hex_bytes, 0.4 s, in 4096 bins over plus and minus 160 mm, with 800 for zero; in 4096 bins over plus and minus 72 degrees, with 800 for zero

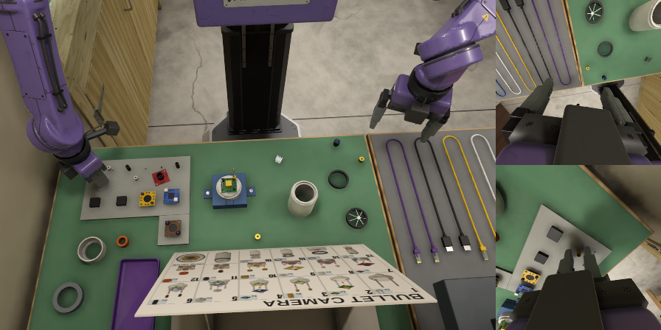R -356 766 367, 0 100 0, -75 0 67, 23. L 314 622 413, 0 100 0, -94 0 33, 94. Base. Camera 796, 0 89 46, 100 0 0

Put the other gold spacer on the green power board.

80D803819800800800C1E800800800800800800000800800800
